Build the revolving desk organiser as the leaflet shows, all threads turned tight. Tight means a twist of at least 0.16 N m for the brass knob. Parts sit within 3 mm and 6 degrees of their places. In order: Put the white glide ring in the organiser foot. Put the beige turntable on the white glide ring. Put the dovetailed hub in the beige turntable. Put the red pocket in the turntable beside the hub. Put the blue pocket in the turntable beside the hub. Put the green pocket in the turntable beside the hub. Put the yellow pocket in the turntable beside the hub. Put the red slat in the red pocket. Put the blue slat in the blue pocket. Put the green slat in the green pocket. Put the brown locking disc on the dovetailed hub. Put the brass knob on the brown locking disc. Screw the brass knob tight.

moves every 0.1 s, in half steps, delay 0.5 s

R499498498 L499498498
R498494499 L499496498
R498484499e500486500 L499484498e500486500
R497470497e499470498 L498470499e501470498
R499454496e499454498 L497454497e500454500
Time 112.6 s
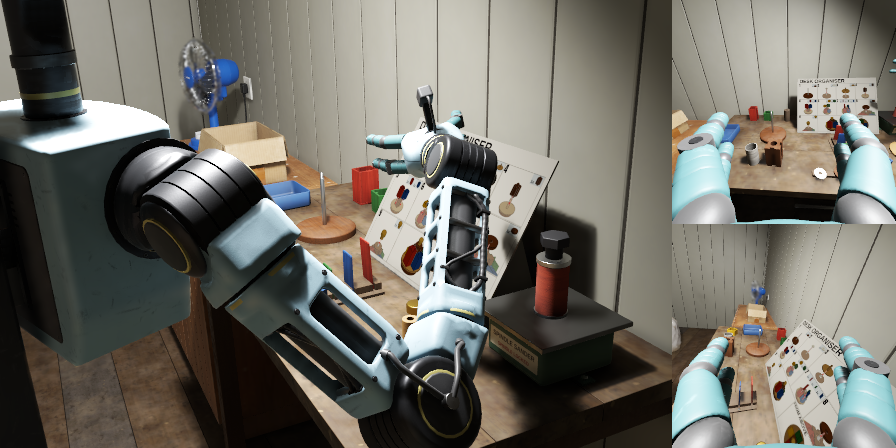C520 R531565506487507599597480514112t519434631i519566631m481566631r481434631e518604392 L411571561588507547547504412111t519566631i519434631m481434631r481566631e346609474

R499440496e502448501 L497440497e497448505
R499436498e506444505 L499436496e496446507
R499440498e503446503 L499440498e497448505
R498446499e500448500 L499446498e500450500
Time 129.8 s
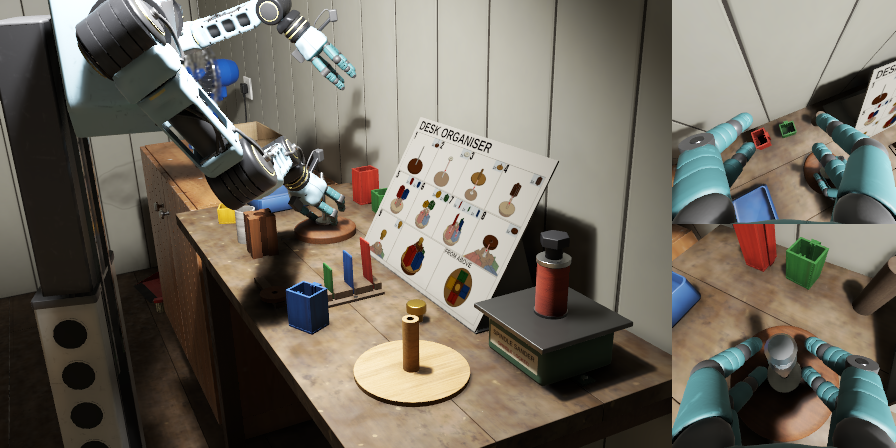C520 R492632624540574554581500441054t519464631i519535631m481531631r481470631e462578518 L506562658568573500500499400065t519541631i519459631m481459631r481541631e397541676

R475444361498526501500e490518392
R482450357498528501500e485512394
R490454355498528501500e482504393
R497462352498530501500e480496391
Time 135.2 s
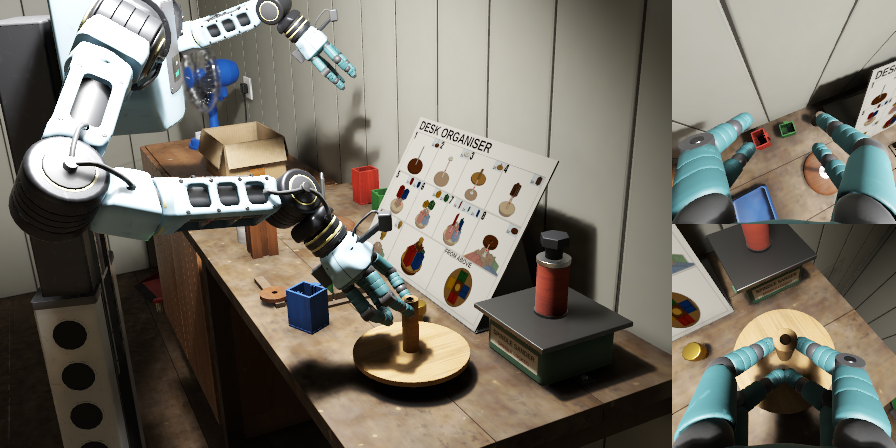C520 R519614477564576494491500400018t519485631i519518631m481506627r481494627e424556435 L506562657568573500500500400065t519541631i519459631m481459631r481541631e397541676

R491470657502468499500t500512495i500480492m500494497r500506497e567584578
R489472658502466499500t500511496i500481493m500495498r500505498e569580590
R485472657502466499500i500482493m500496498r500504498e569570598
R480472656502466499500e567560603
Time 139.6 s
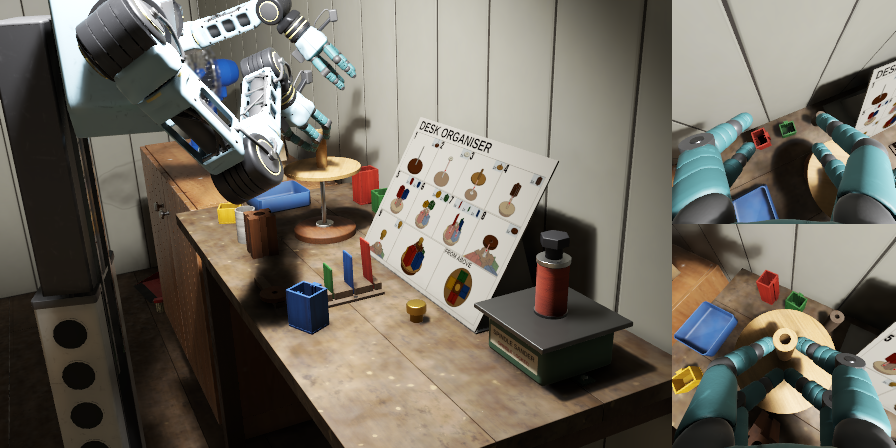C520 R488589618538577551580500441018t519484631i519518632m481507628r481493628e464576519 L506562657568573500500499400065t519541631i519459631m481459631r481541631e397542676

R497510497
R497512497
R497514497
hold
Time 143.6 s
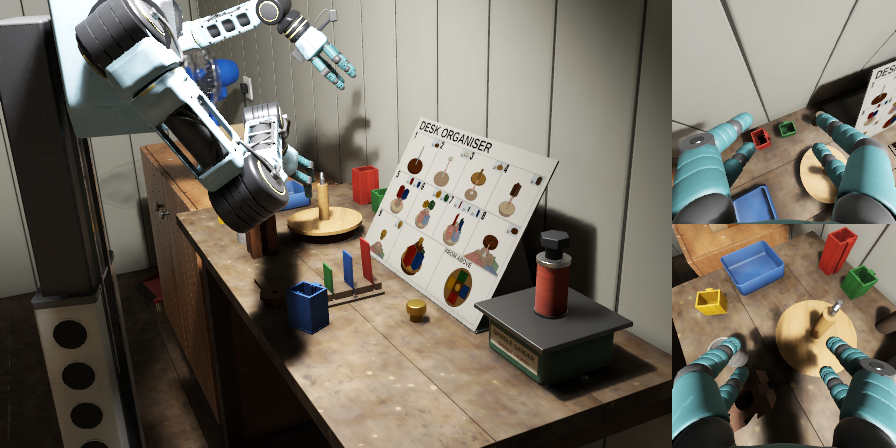C520 R468609604500576565600499501092t519446631i519554631m481552631r481448631e469578492 L506562657568573500500500400065t519541631i519459631m481459631r481541631e397542676

R494518495
R498508499500498500500
R498502499
hold
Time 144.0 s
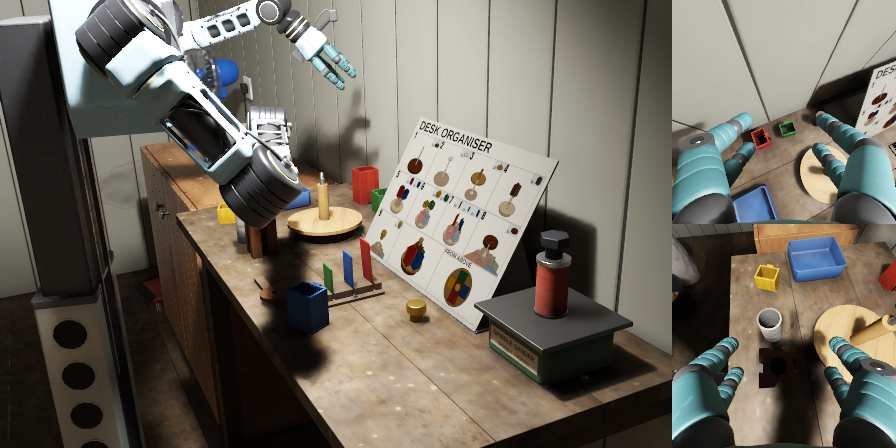C520 R458611598481576562595499531094t519445631i519555631m481554631r481445631e473575488 L506562658568573500500499400065t519541631i519459631m481459631r481541631e397542676

hold
R499518496t500513500i500488500m500488500r500512500
R499540496
R497552497500498500500t500512500i500488500m500488500r500511500
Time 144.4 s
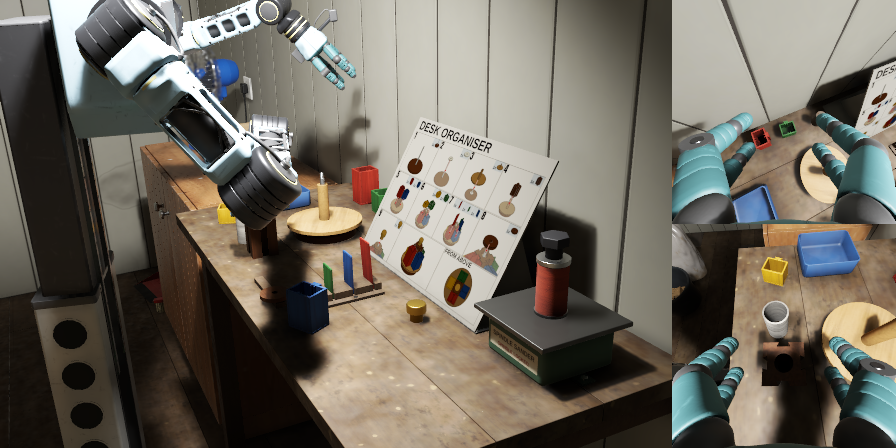C520 R457615597478577561594500534094t519445631i519555631m481554631r481445631e472575487 L506562657568573500500499400065t519541631i519459631m481459631r481541631e397542676

R498550499t500512500i500489500m500488500r500511500
R498538499t500512500i500488500m500488500r500512500
R499524496t500510500i500488500m500488500r500512500
R499512496i500495500m500495500r500505500
Rt500499500i500501500m500501500r500501500
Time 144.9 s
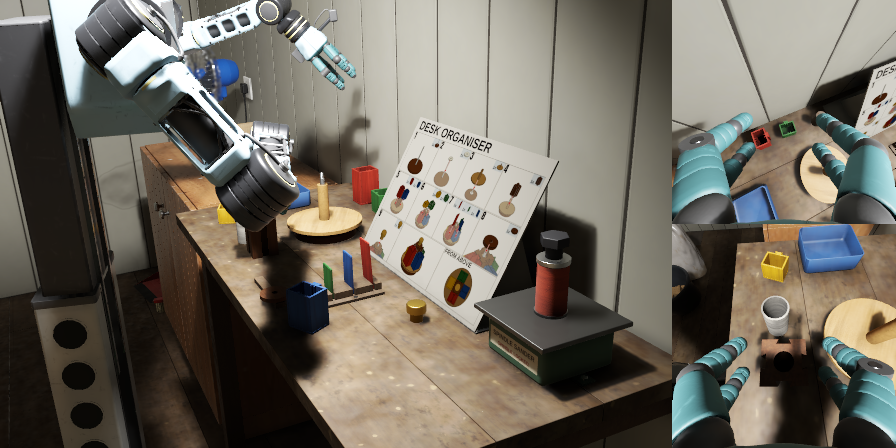C520 R457619597478577560594500534074t519456631i519546631m481546631r481454631e472575487 L506562657568573500500500400065t519541631i519459631m481459631r481541631e397542676

Rt500506499i500491499m500491499r500508499
R499496498t500512497i500481496m500481496r500518496
R500478500t500517496i500474494m500474494r500525494
R502452501502504499500
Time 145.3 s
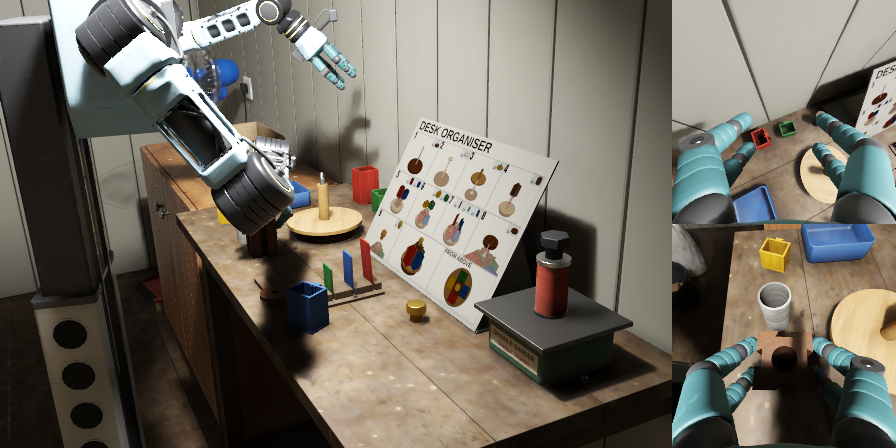C520 R457625597477576560594500535053t519466631i519535631m481535631r481465631e470577487 L506562657568573500500499400065t519541631i519459631m481459631r481541631e397542676

R511420507502512499500
R524398516500524500500i500475494e521484515
R545390532500542500500
R562394546500558500500
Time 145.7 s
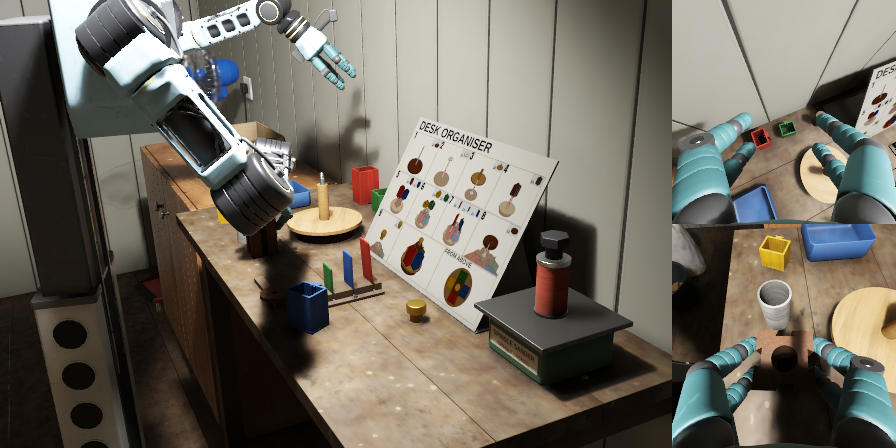C520 R457625597477577560594500535050t519468630i519535631m481534631r481467631e470577487 L506562658568573500500499400065t519541631i519459631m481459631r481541631e397542676

R576400559500572500500
R584404563500578500500
R586408564502580499500
R583416561502580499500
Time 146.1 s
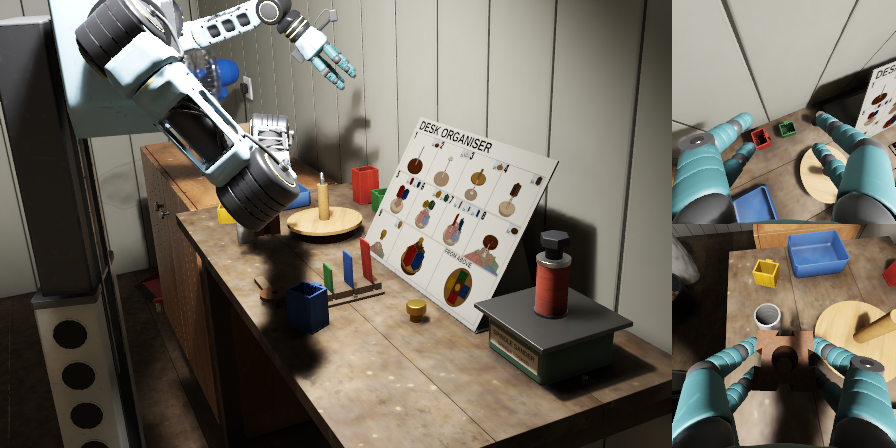C520 R462609600486577563598500522050t519468630i519534631m481534631r481467631e473575489 L506562657568573500500500400065t519541631i519459631m481459631r481541631e397542676

R573442555502572499500e495476600
R560470547502560499500e493476581
R538502530501540498500
R521520513
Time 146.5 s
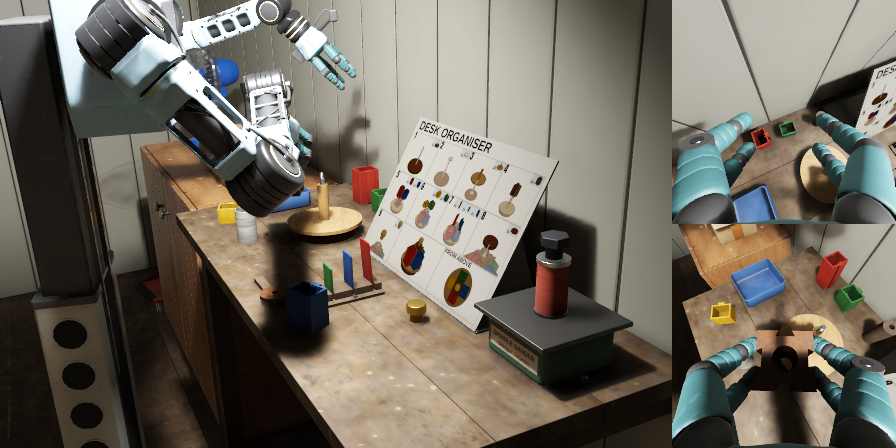C520 R477592611514577562598500478050t519468630i519534631m481534631r481467631e473574504 L506562658568573500500500400065t519541631i519459631m481459631r481541631e397542676

R507520502
R499512498500502500500
hold
hold
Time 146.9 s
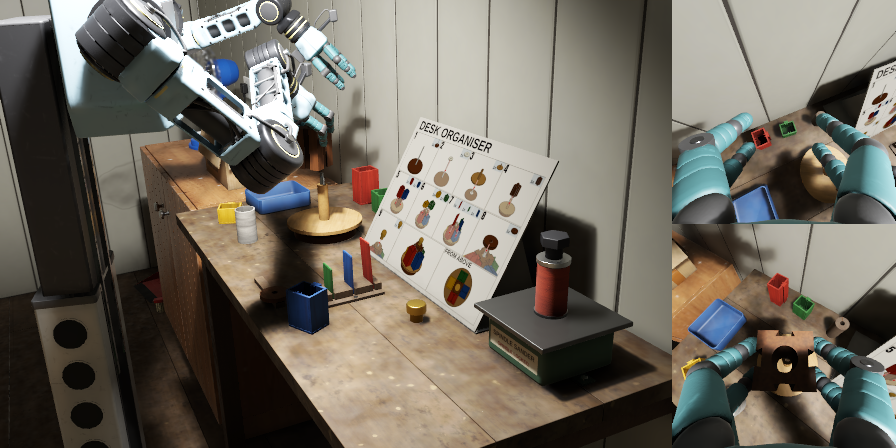C520 R489586620536577553583501443050t519468630i519534631m481534631r481467631e472571519 L506562658568573500500499400065t519541631i519459631m481459631r481541631e397542676

hold
hold
R499498496
hold
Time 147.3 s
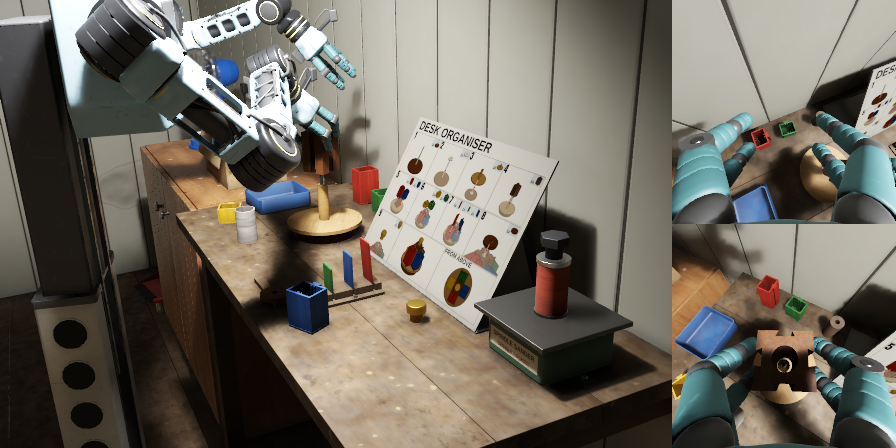C520 R490588621538577552581500441050t519468630i519534631m481534631r481467631e471571519 L506562657568573500500500400065t519541631i519459631m481459631r481541631e397541676

hold
hold
R498516501499500498500
R499532502
R499540502
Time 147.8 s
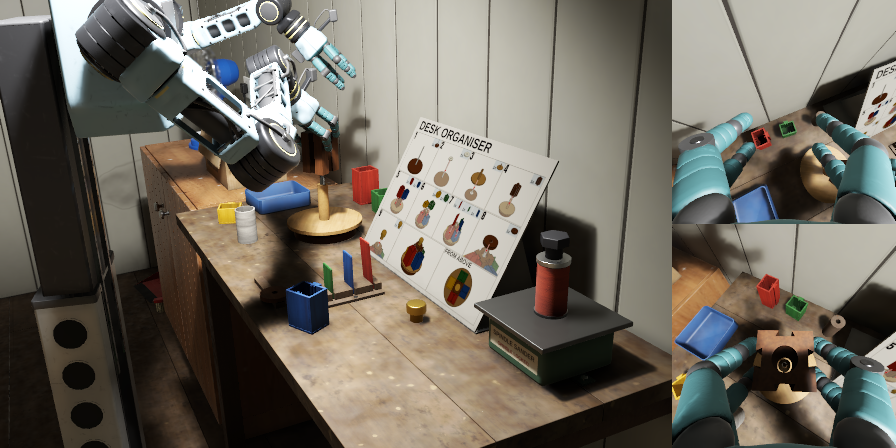C520 R490589621538577552581500441050t519468630i519534631m481534631r481467631e471571519 L506562658568573500500499400065t519541631i519459631m481459631r481541631e397542676

R499538498
R499536496
R497536497
R497548497e494508493
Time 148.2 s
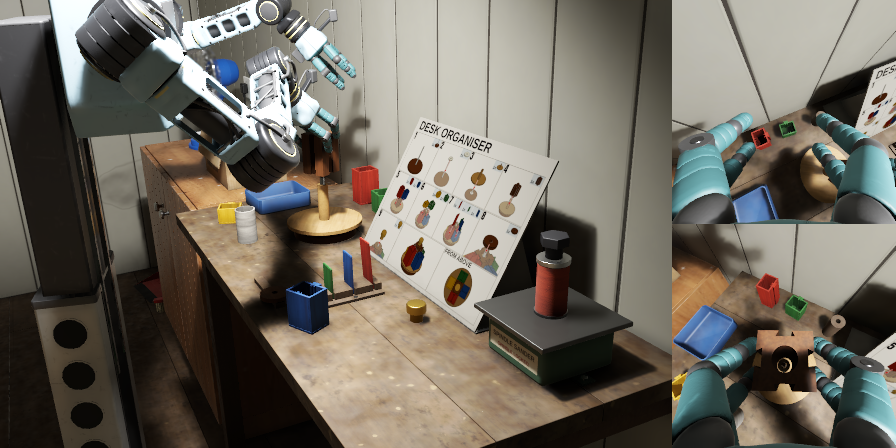C520 R490590621538577552581500441050t519468630i519534631m481534631r481467631e471571519 L506562657568573500500500400065t519541631i519459631m481459631r481541631e397542676

R497564497e491510492
R499574496e489512491
R499574496e486512494
R499562496
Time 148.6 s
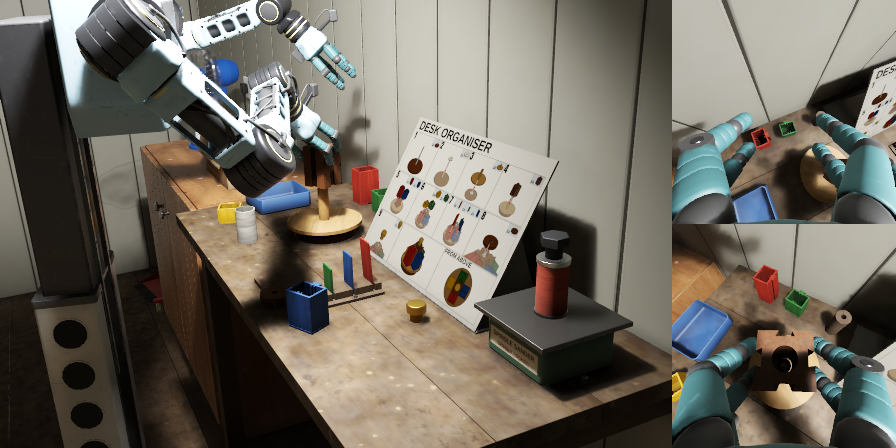C520 R490597621538577552581500441050t519468630i519534631m481534631r481467631e469573518 L506562657568573500500499400065t519541631i519459631m481459631r481541631e397542676

R499548496
R497528497
hold
hold
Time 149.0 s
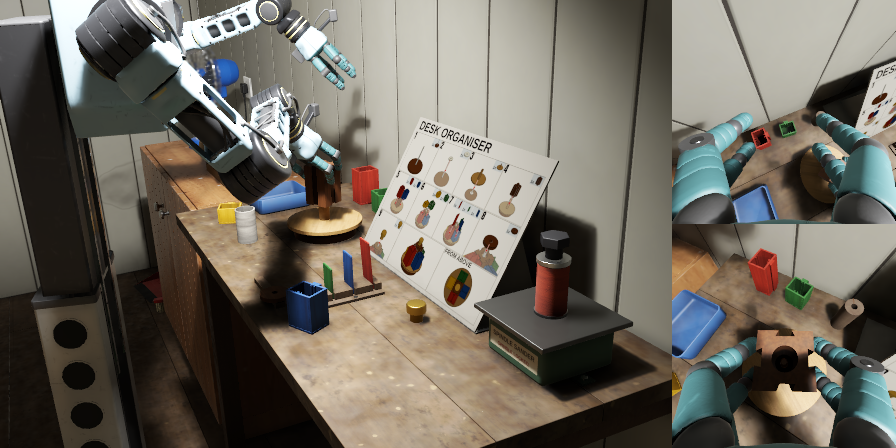C520 R490611621538577551580500441050t519468630i519534631m481534631r481467631e466576517 L506562657568573500500499400065t519541631i519459631m481459631r481541631e397542676

hold
R499500498
hold
hold
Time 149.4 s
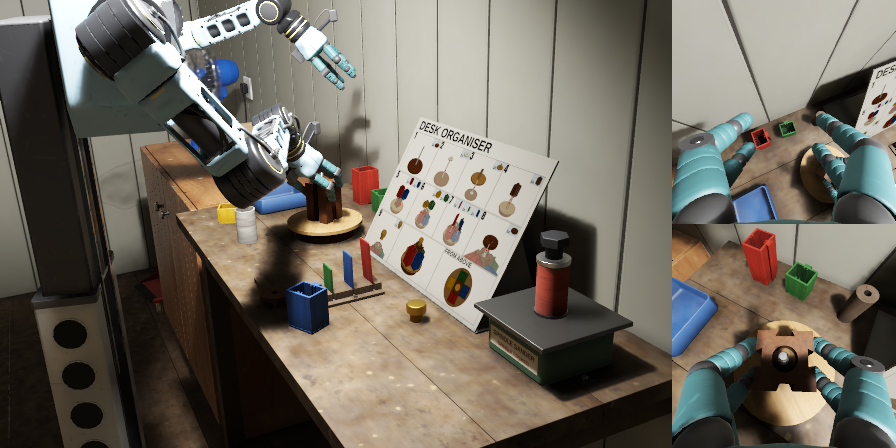C520 R490617621538577552581500441050t519468630i519534631m481534631r481467631e465577516 L506562657568573500500499400065t519541631i519459631m481459631r481541631e397541676

Le505518494
Le509536489
Le514552483
Le515556481
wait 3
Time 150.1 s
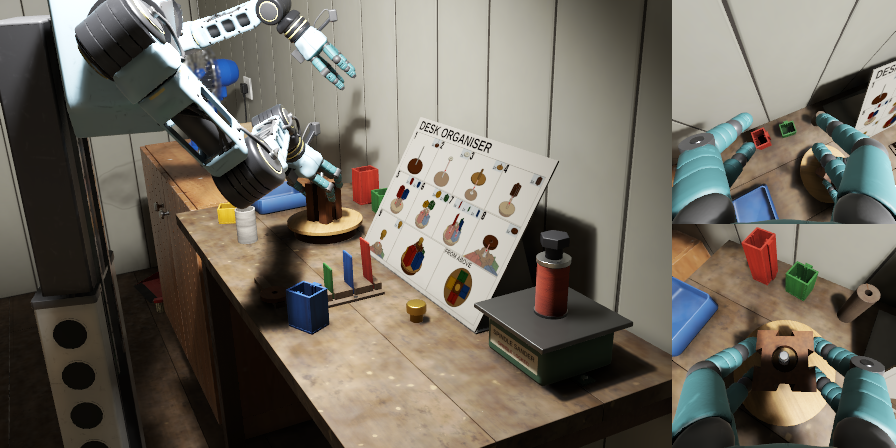C520 R490617621538577552581499441050t519468630i519534631m481534631r481467631e465577516 L506562657568573500500500400065t519541631i519459631m481459631r481541631e397542676

hold
Rt500508499i500486498m500486498r500513498 L501512504500510508500
R499496498t500501500i500499500m500499500r500501500 L503530511501520518500
R499478498t500498500i500502500m500502500r500498500 L509554522505536532500
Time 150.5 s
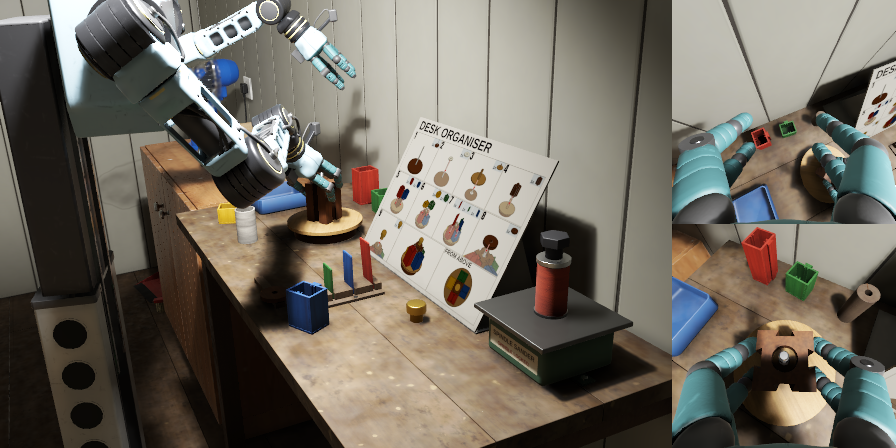C520 R490617621538577552581500441050t519468630i519534631m481534631r481467631e465577516 L506562658568573500500499400065t519541631i519459631m481459631r481541631e399551673

R499454496t500496500i500504500m500504500r500496500 L512568528508548539500e546416534
R502436491t500491500i500508500m500508500r500492500 L512566528510548539500e556400533
R504432484502502499500t500491500m500508500r500492500 L507558531510540534500e558442518
R506432479t500494500i500504500m500505500r500495500 L503550530511534530500e558506499
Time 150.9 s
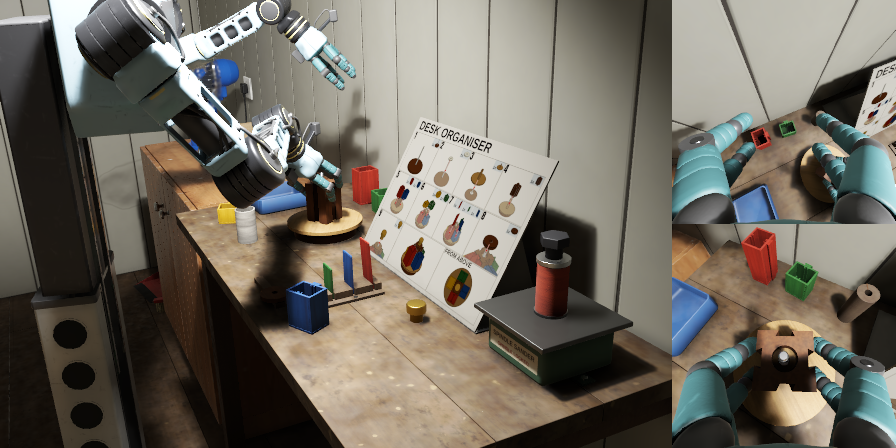C520 R490617621538577552581499441051t519468631i519535631m481534631r481467631e465577516 L506563658566575497497500400065t519541631i519459631m481459631r481541631e400549674

R510428470499504498500 L506554525513536529500
R520418448499508498500e527488473 L510570526521546535500
R531416422500510500500e530490453 L515584529529556541500
R544426395500514500500e527496431 L519592528534562544500
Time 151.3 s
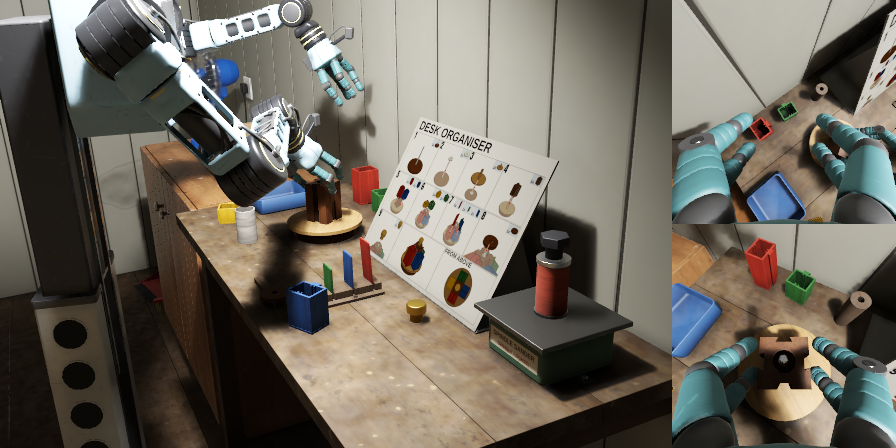C520 R490611621538577552581500441059t519463631i519538631m481538631r481463631e466576516 L508574661548587486473500404065t519541631i519459631m481459631r481541631e406538679

R551442378500516500500e521498416 L518594526540564542500
R554454369501518498500e514498408 L514592527543562537500
R553460365501518498500e508496402 L511586528545558530500
R553464365499520498500e504492401 L508576525540550521500
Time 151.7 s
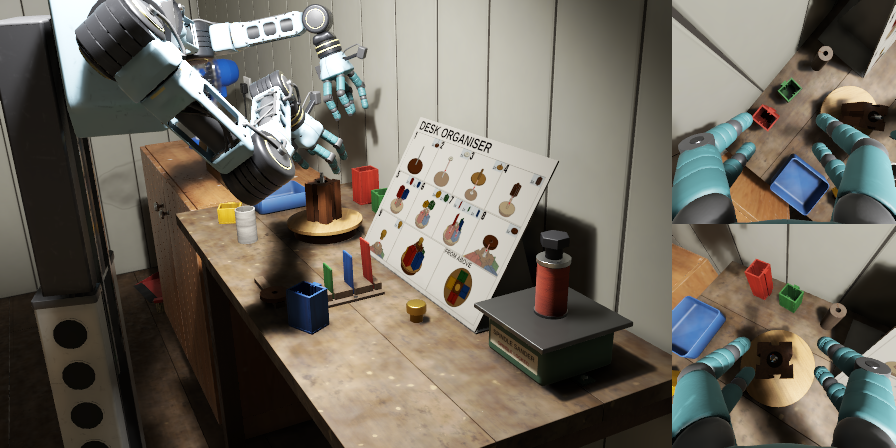C520 R492598616540576551579499439069t519458631i519543631m481542631r481458631e469575513 L508585668527595485452500412065t519541631i519459631m481459631r481541631e418543677

R553464365500520500500e499488400 L506564519532538515500
R553464365500520500500e495482399 L503552510519522509500
R555464364499520498500e488476399 L501540502
R555466364499518498500e483472401
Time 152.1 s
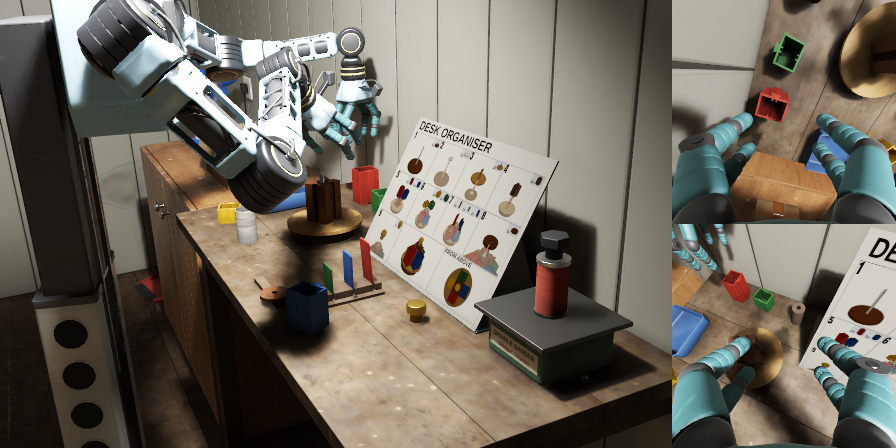C520 R501587596544576548574500432069t519458631i519543631m481542631r481458631e474574499 L511602674498600501422499437065t519541631i519459631m481459631r481541631e435550670

R555466364499518498500e479466402
R553464363499520498500 L497500497501500498500
R550464362499520498500
R548462360499520498500
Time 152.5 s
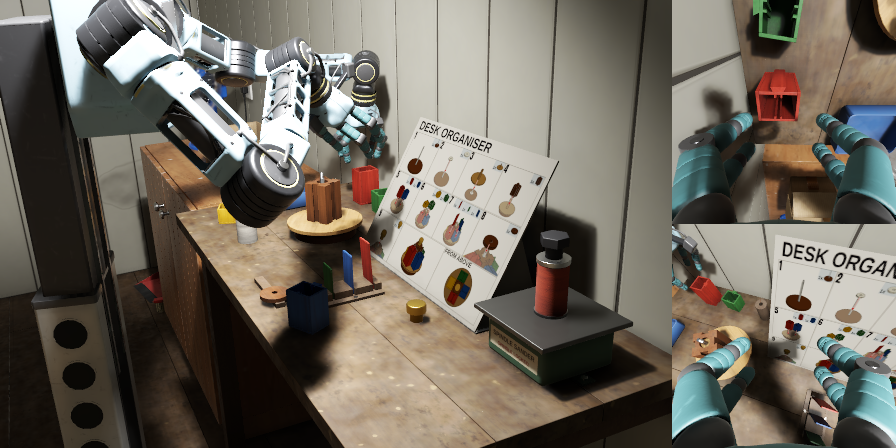C520 R511580573550575544566500424069t519458631i519543631m481542631r481458631e474572481 L513614678489597521409499458065t519541631i519459631m481459631r481541631e442553665

R543464358499518498500
R536464357499518498500e446434410
R530464357499520498500e437424410
R523464355501520498500e427414416
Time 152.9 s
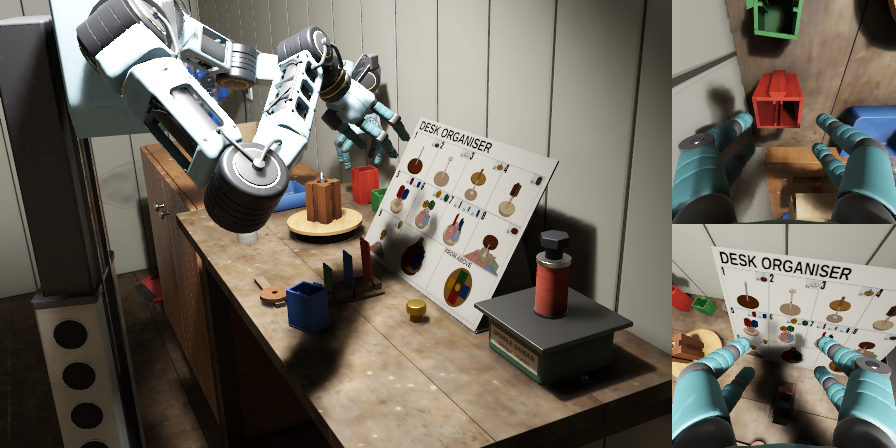C520 R521574549555574538557500418069t519458631i519543631m481542631r481458631e470567463 L513617678489597523409499459065t519541631i519459631m481459631r481541631e442554665

R513464356500520500500
R505464363499516498500e417432446
R500466375499516498500
R497478386499514498500
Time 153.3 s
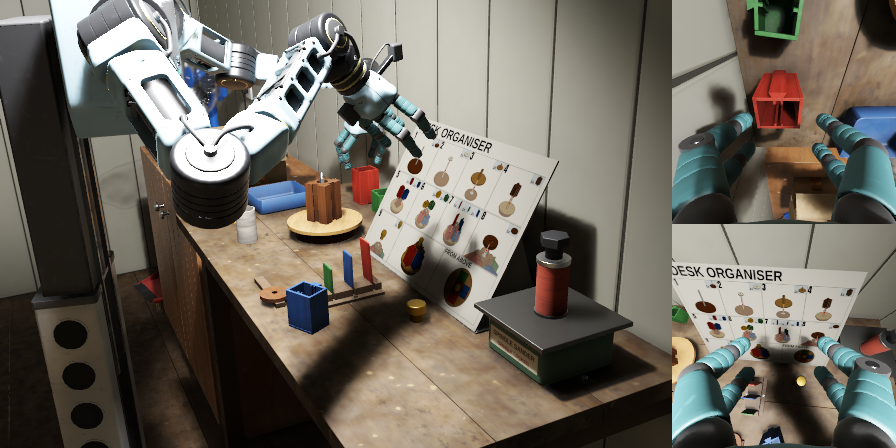C520 R529568525559574532548500412069t519458631i519543631m481542631r481458631e462558446 L513617678490597523409500459065t519541631i519459631m481459631r481541631e442554665

R495494401499514498500
R496512430
R496524457498508501500
hold
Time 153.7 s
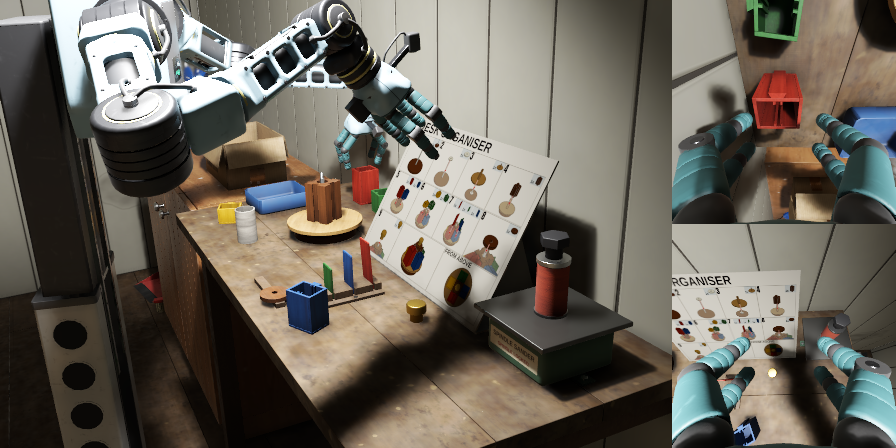C520 R533561497563573526537501407069t519458631i519543631m481542631r481458631e444543432 L512617678490597523409500459065t519541631i519459631m481459631r481541631e442554665

hold
R498502499
hold
hold
